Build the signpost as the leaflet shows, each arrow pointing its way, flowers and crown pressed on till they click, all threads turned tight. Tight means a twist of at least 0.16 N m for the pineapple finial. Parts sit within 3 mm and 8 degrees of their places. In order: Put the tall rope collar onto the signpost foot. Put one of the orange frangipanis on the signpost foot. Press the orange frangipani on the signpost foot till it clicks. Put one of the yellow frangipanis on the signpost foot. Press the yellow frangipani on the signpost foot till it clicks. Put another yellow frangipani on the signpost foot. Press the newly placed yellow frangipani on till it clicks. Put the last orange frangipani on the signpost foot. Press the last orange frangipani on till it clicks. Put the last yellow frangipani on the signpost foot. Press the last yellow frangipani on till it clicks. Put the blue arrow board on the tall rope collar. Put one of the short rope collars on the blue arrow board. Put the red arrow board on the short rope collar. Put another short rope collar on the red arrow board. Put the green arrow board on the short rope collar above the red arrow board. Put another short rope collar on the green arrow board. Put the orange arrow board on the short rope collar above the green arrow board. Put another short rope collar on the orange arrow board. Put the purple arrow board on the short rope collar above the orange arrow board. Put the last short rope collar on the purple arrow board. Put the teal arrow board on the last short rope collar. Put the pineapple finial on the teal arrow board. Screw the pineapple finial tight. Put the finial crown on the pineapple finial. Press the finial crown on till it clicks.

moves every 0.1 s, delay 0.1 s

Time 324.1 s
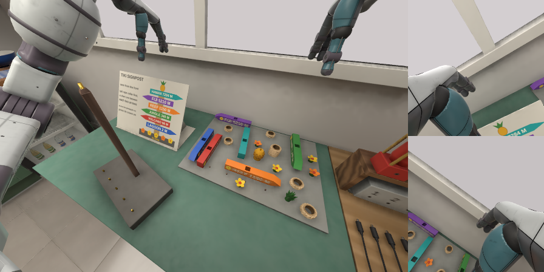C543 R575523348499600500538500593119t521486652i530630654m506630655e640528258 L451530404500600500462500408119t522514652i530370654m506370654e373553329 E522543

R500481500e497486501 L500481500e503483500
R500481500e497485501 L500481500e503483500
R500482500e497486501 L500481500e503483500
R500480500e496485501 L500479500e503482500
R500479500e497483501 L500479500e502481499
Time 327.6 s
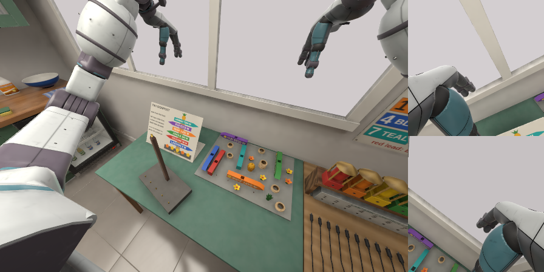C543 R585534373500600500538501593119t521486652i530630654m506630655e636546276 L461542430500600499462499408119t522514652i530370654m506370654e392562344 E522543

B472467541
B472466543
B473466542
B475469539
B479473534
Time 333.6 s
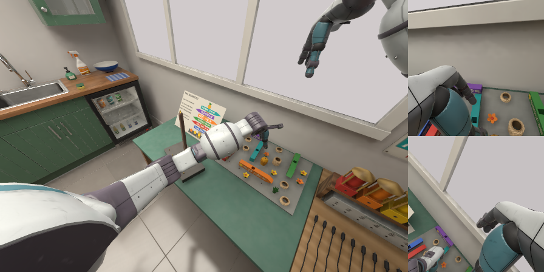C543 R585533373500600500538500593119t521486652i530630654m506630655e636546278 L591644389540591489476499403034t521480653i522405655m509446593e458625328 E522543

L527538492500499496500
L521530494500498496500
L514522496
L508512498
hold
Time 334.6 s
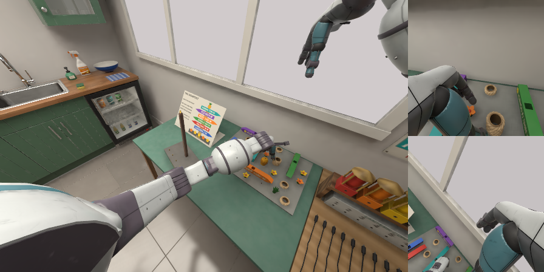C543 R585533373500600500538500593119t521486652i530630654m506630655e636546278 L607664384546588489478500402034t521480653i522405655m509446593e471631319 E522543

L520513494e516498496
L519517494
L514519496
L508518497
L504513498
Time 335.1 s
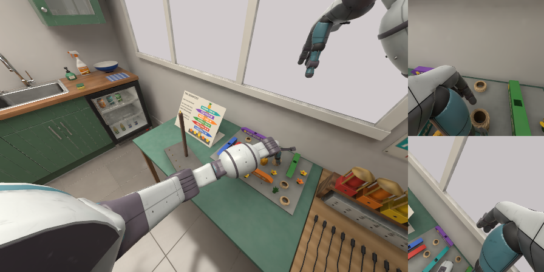C543 R585533373500600500538500593119t521486652i530630654m506630655e636547278 L616672382545588489478499402034t521480653i522405655m509446593e478631316 E522543

L502507500
hold
hold
hold
Lt500495500i500504500
L500501500t500494500i500505500
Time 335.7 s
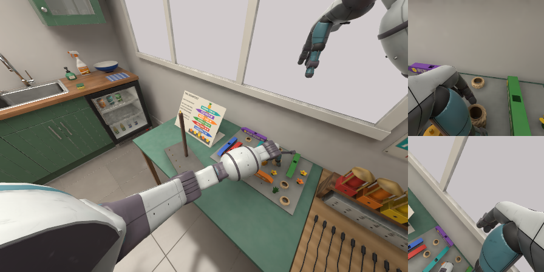C543 R585533373500600500538500593119t521486652i530630654m506630655e636546278 L617675382546588490478500402034t521480653i522405655m509446593e479632315 E522543

L500502500t500494500i501505500
Lt500495500i501506500
Lt500496500i501505500
Lt500496500i500502500
Lt500497499i500503499
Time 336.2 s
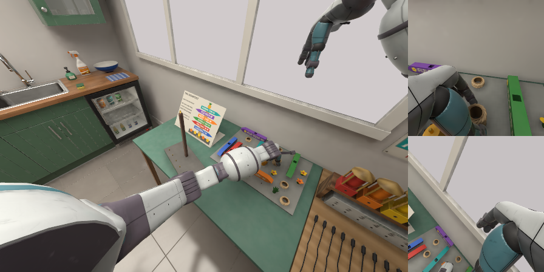C543 R585533373500600500538500593119t521486652i530630654m506630655e636546278 L617675382546588490478500402024t522473654i523411655m509446593e479632315 E522543

Lt500492498i500509498m500500497
L500499500t501487497i502514497m500501496
L500492501i502514497
L499483501t501486497i502514497m500500496
L496470500m500500496e494495508
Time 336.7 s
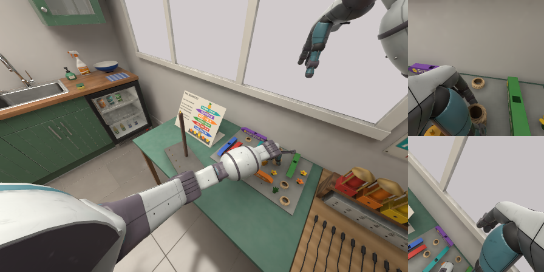C543 R585533373500600500538500593119t521486652i530630654m506630655e636546278 L616672382546588490478500402022t522472653i522413654m509446588e479631316 E522543

L492461499m500500496e490494511
L485457498m500500496e485495511
L477458496e479497510
L468462495m500500496e472500509
L462467494499499500500e467502507
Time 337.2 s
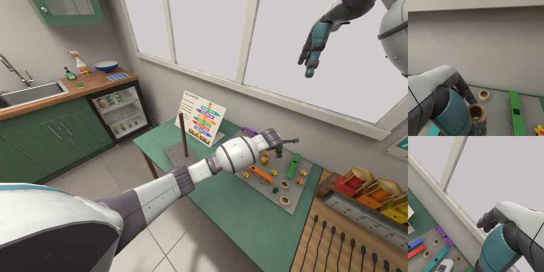C543 R585533374500600500538500593119t521486652i530630654m506630655e636546278 L606650380546588490479501402022t522471653i522413654m509446582e469630321 E522543

L458472493m500499497e464503506
L456472494e463501505
L455474494e462500504
L455474493m500499499e462499503
L454475492500499501500e463498503
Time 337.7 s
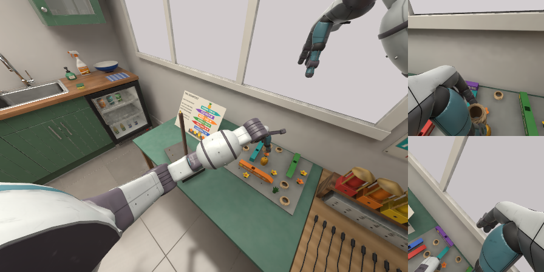C543 R585533373500600500538500593119t521486652i530630654m506630655e636546278 L585636377547588491480500402022t522471653i522413654m509445580e453631323 E522543

L455475493e463496503
L455475493e464495502
L455475493e464494502
L454475493499500500500e464492502
L454475493499499500500e464491501
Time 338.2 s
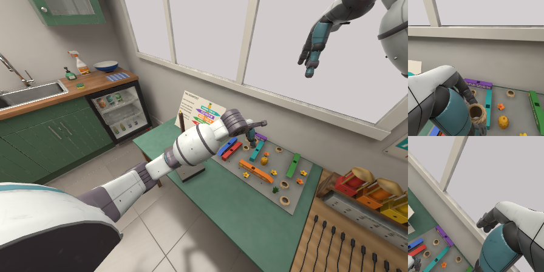C543 R585533373500600500538500593119t521486652i530630654m506630655e636547278 L558621373547588492482501402023t522471653i522413654m509444579e428628324 E522543

L455474493e464490501
L455475493e464488500
L455475493499500501500e464487499
L455474493499499501500e464485499
L455475492
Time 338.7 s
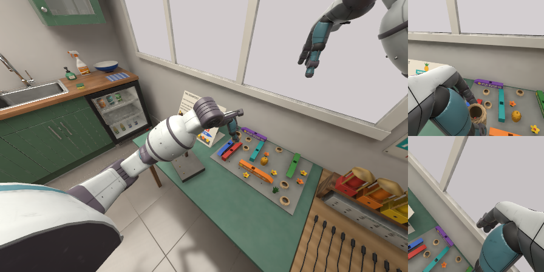C543 R585533373500600500538500593119t521486652i530630654m506630655e636546278 L534607369547588493483501401023t522471653i522413654m509444579e409622323 E522543

L454475493
L454474494
L454474494499499500500
L454475495
L454475497
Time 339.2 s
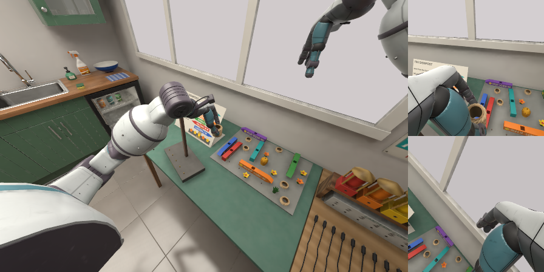C543 R585533373500600500538500593119t521486652i530630654m506630655e636547278 L509593366547588493485501401023t522471653i522413654m509444579e387613319 E522543

L453477501
L453478505499499501500
L453480511
L454481516500499500500
L456484521500499500500
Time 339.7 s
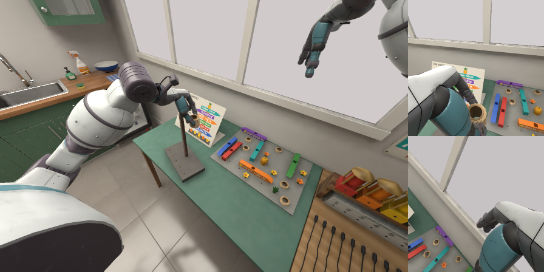C543 R585533373500600500538500593119t521486652i530630654m506630655e636547278 L486583369547588493486500401023t522471653i522413654m509444579e370603312 E522543

L458487525
L460490530
L462492534500499500500
L467495535
L473497533500499501500
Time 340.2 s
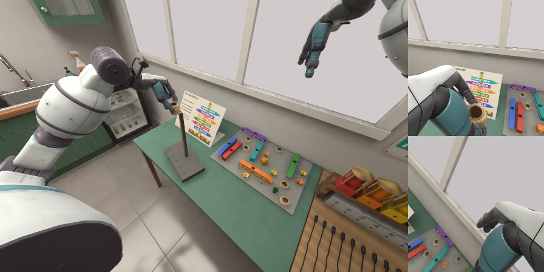C543 R585533373500600500538500593119t521486652i530630654m506630655e636547278 L464577385547588494487500401023t522471653i522413654m509444579e359595305 E522543

L480498527
L487499519
L494500509501499500500
L498500503
hold
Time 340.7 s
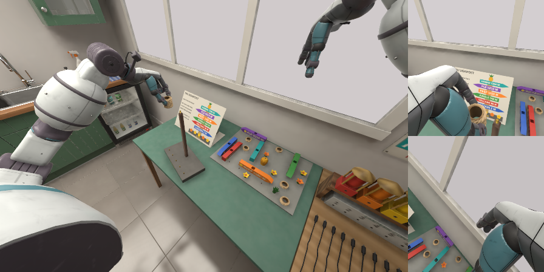C543 R585533373500600500538500593119t521486652i530630654m506630655e636546278 L456576395547588494488500401023t522471653i522413654m509444579e358593305 E522543

hold
L508501498
L517503497
L527505497500500501500e513505514
L531507497
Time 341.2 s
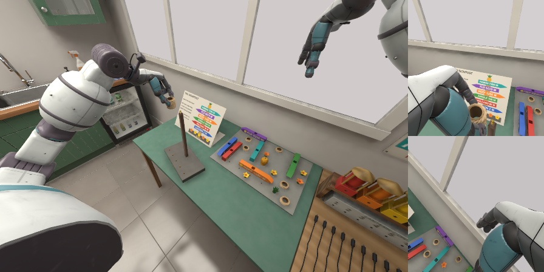C543 R585533373500600500538500593119t521486652i530630654m506630655e636546278 L461577394546588495488500401023t522471653i522413654m509444579e359593307 E522543

L525512497500500501500
L514515498
L505517499
L500518499
L499522500
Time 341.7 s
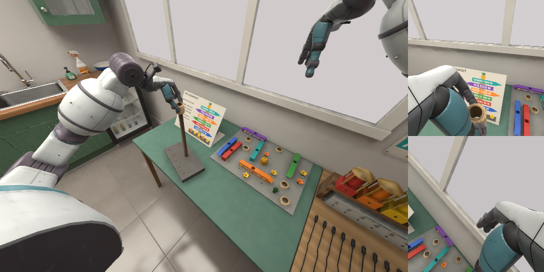C543 R585533373500600500538500593119t521486652i530630654m506630655e636546278 L470584393545589494488500401023t522471653i522413654m509444579e364597310 E522543

L500529500
L500539500
L500548500
L500552500
L500553500
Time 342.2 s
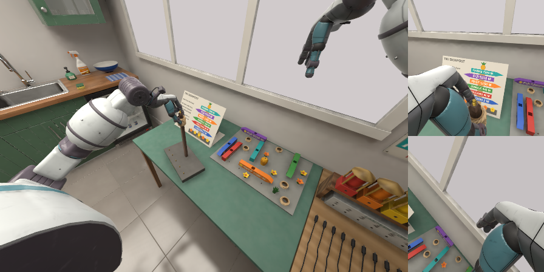C543 R585533373500600500538500593119t521486652i530630654m506630655e636546278 L470608393545589494488500401023t522471653i522413654m509444579e363607299 E522543

L500554500t500487497
L500554500
L500554500
L500554500
L500554500
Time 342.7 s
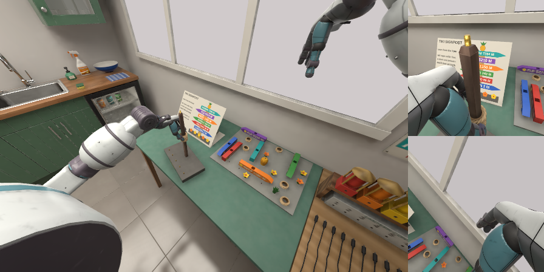C543 R585533373500600500538500593119t521486652i530630654m506630655e636546278 L470634393545589494488500401023t521471653i522413654m509444579e364616290 E522543

L500553500
L500551500
L500548499
L500538500
L500527500
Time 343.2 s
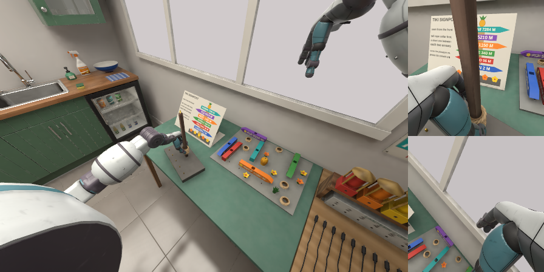C543 R585533373500600500538500593119t521486652i530630654m506630655e636546278 L470662393545589494488500401023t521471653i522413654m509444579e369625282 E522543

L500518500
L499512500
L500506500
hold
hold
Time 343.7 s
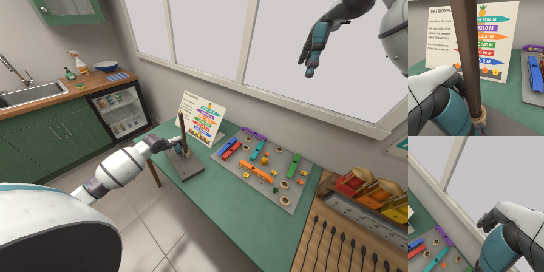C543 R585533373500600500538500593119t521486652i530630654m506630655e636546278 L470669393545589494488500401023t521471653i522413654m509444579e371628279 E522543

hold
R502506496500498500500e508497490 L500499500t500493499i501507499
R505513490500496500500e516494479 L500498500t500501500i500501500
R509521483500494500500e524495468 Li500499500
R512529477500493501500e526504463 L499497499
R514535473500491501500e525518461 L493493500t500500499i500499500
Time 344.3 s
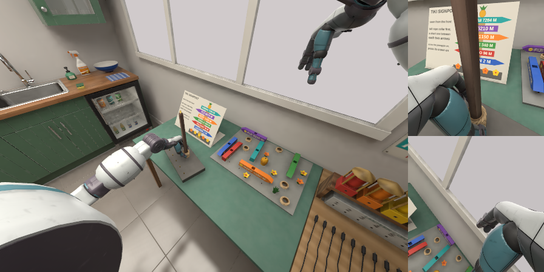C543 R587538370501600500533499595119t521486652i530630654m506630655e643545270 L470669393545589495488500401025t521473653i522412655m509444579e371628279 E522543

R514537472500489501500e522524459 L486487502t500501500i500499500
R513539472499489501500 L478480502t500505500i499495500m500500501
R513539471499489501500 L474473501t500506501i499494500m500501506
R513540470499489500500 L477463500499501500500m500502509
R514538471500490500500 L484453497499503500500m500502509
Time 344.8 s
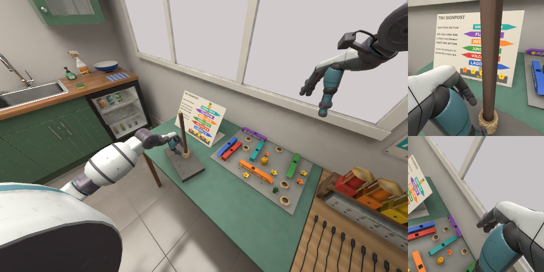C543 R594559355500600500514500599119t521486652i530630654m506630655e654556247 L461660394545589495488500401031t521477653i521407655m509445581e363621279 E522543

R514535474500491501500e510520457 L489447496500503500500m500500507
R512532477499491501500e508517462 L492446495500503500500m500499505
R509525482499493501500 L492446495499503500500
R505517488499496501500 L492446495499503500500
R502507495500498500500 L492445495499504500500m500500501
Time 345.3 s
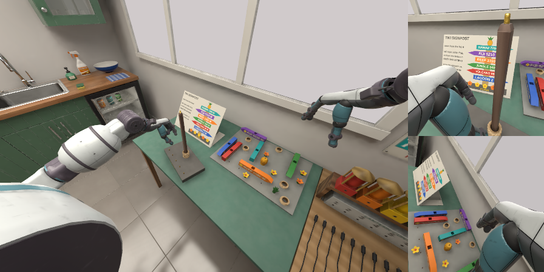C543 R601577342500600500497500600119t521486652i530630654m506630655e659565226 L454632392545589493484500401034t521480653i521405655m509446592e352605283 E522543

L492445495499504499500
L492445496499503499500
R500501500 L493445495499503500500
L497444496500504500500
L503445496500504500500
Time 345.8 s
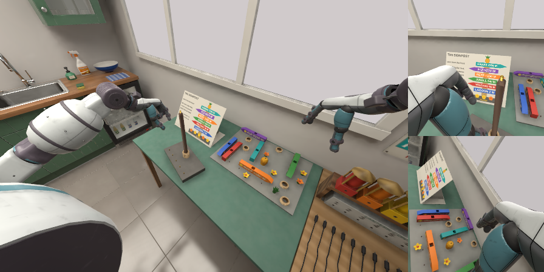C543 R601578340500600500495500600119t521486652i530630654m506630655e660566223 L450602389545589490478500402034t521480653i521404655m509446593e346590287 E522543

L510449498499504500500
L516453500499504499500
L519464501500503499500e497458518
L518477501500502499500e498463514
L517484501500502499500e505486515
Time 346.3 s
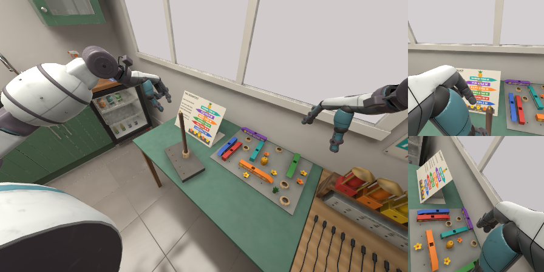C543 R601579340500600500495500600119t521486652i530630654m506630655e660566223 L456576388544589487471500404034t521480653i521404655m509446593e344570298 E522543

L517486501e514512519
L520485502500502499500e521524524
R500500501 L526489504e526524529
L532490505500502499500
L536490505500503500500
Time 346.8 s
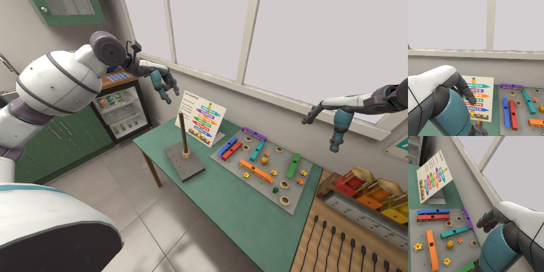C543 R601578340500600500495500600119t521486652i530630654m506630655e660566223 L469568389545588485468500405034t521480653i521404655m509446593e356575313 E522543

L544493505500503500500
L551495506500503500500
L555498507500503500500
L556500508500502499500
L556501508501502499500
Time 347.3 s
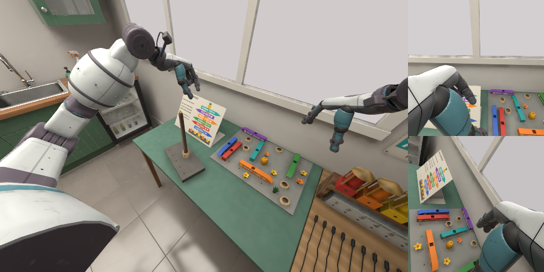C543 R601578340500600500495500600119t521486652i530630654m506630655e660566223 L492565391544588482463499407034t521480653i521404655m509446593e375582329 E522543

L555500507501503500500
L554499507501503500500
L554500508500502499500
L555500508500502499500
L555500508501502499500
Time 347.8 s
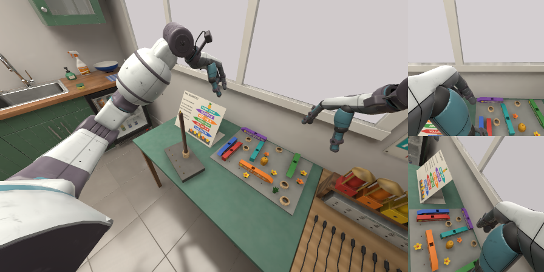C543 R601578340500600500495500600119t521486652i530630654m506630655e660566223 L525565396543588479457499410034t521480653i521404655m509446593e408585347 E522543

L555500508501502499500
L555501508501503499500
L555501507501503499500
L555502508500502499500
L554505508500502499500
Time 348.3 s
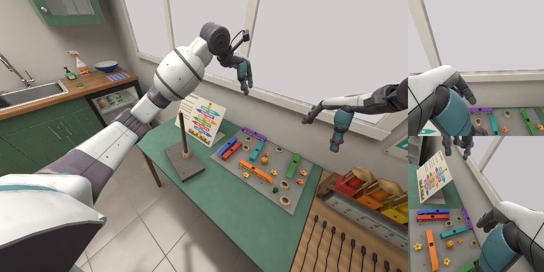C543 R601578340500600500495500600119t521486652i530630654m506630655e660566223 L553565399542588477453499412034t521480653i521404655m509446593e430584353 E522543

L554508508501502499500
L552514508501503499500
L549521508501503499500e537500499
L545531508501503499500e531505496
L539537507501503498500
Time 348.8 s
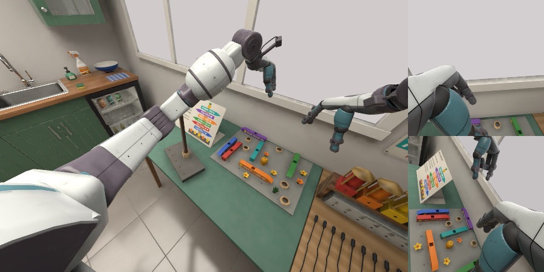C543 R601578340500600500495500600119t521486652i530630654m506630655e660566223 L582570403540588474447499415034t521480653i521404655m509446593e454582354 E522543

L531545506500503498500
L523551505500503499500
L515555504500503499500
L509556503500502499500
L503558502500502499500e496525489
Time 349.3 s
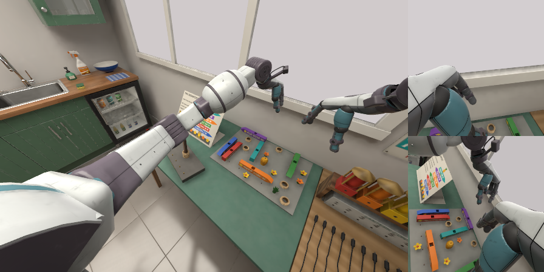C543 R601578340500600500495500600119t521486652i530630654m506630655e660566223 L598594405539587471441499419034t521480653i521404655m509446593e466590350 E522543

L500557501501502499500e494524489
L498557502501502499500e495524488
L499557500500503499500e498523487
L499557500e500522488
L500556501500502499500e502520488
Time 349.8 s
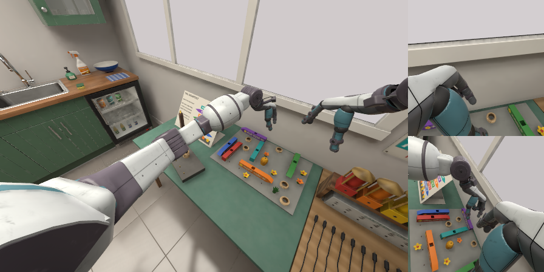C543 R601579340500600500495500600119t521486652i530630654m506630655e660566223 L599628405538587468437500423034t521480653i521404655m509446593e466604342 E522543

L500556501500503499500
L500555500500503500500
L500553500500502500500
L500549500500502500500
L500537500
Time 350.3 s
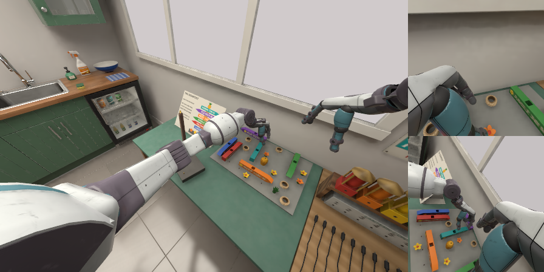C543 R601578340500600500495500600119t521486652i530630654m506630655e660566223 L599658405537586466433499426034t521480653i521404655m509446593e470613336 E522543

L500525500
L500512500501500500500
hold
hold
hold
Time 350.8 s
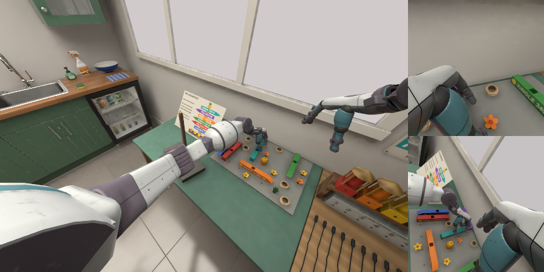C543 R601578340500600500495500600119t521486652i530630654m506630655e660566223 L599667405537587466432500427034t521480653i521404655m509446593e472614334 E522543

L505504495t500499500
L510508490i500501500
L514516486
L514521486
L511521489
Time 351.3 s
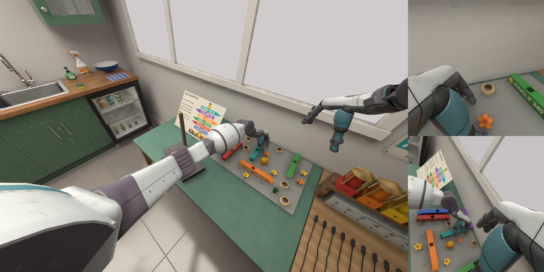C543 R601579340500600500495500600119t521486652i530630654m506630655e660566223 L603671402536587466432500427033t521479653i521405655m509446593e474616332 E522543

L506516495e506501497
L502509499
hold
hold
hold
